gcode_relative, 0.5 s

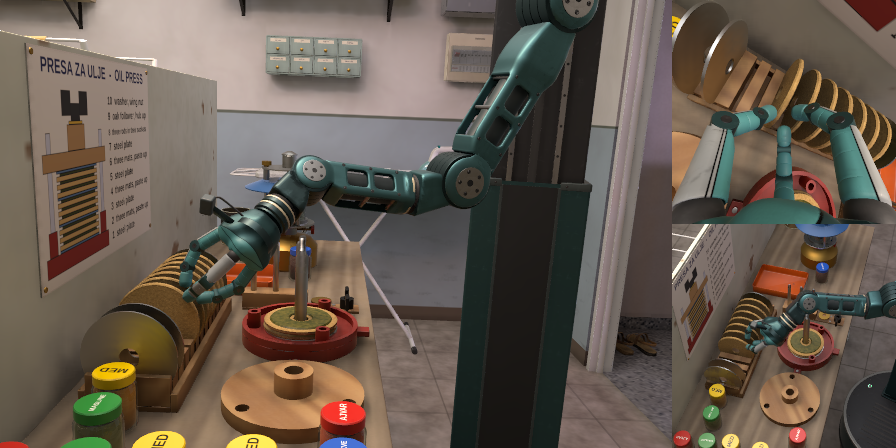R 418 -500 97, 18 -68 -71, -97 -26 0, 21, tips 0 -19 152, 17 10 152, -16 9 152. Base. Camera 1172 -85 374, -95 -25 -20, -26 96 4

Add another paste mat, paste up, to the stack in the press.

G91 G1 X3.2 Y-12.8 Z-13.5 A-0.1 B-0.5 C0.0 S10.5
M100 (thumb) 0.0 0.9 0.1
M100 (index) -6.0 -3.0 0.2
M100 (middle) 4.8 -2.6 0.0
